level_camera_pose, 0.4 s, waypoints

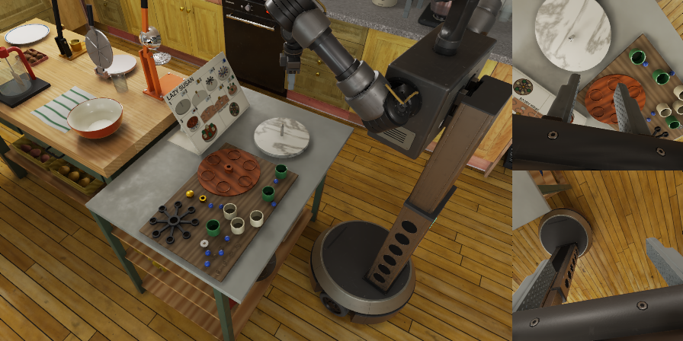R 634 638 1441, 0 100 0, 68 0 73, 110. L 130 771 1130, 1 100 1, -1 1 -100, 42. Base. Camera 1138, 0 75 67, 100 0 0
R659659610500600500568500573110 L533693533501600501499501400042 B500500500

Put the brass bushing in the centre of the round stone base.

R659660610 L509711513500600500543500410042
